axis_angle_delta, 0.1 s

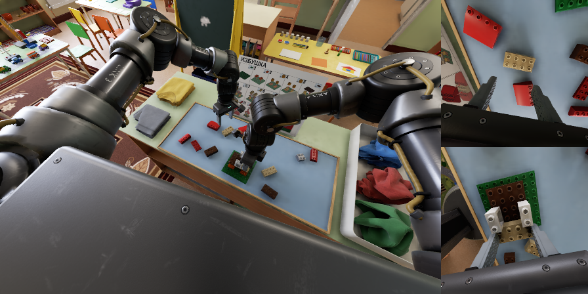R 402 -6 101, 0 0 -100, 98 -19 0, 57. L 600 161 89, 0 0 -100, -83 56 0, 63. Base. Camera 126 21 673, 47 16 -87, 33 -95 0

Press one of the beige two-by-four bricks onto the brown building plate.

right position: 0.0 -0.1 -0.9; rotation: -0.58 0.78 0.23 0.3; gripper: 4.7
left position: 0.0 -0.1 0.0; rotation: 0.15 0.99 -0.02 0.1
base: 0.0 0.0 0.0
